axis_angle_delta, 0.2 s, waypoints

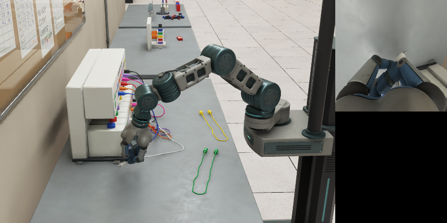R 645 317 51, 23 -11 -97, 58 -79 22, 0, tips 0 5 148, -23 0 93, 0 19 156, 16 0 122. Base. Camera 565 1698 789, -3 -93 -37, -100 4 -1

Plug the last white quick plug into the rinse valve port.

position: -0.1 -0.4 0.8; rotation: 0.45 0.72 -0.53 4.7; thumb: 0.0 0.7 -0.2; index: -0.1 0.0 0.4; middle: 0.0 -1.4 -0.8; ring: 0.7 0.0 -1.3
base: 0.0 0.0 0.0
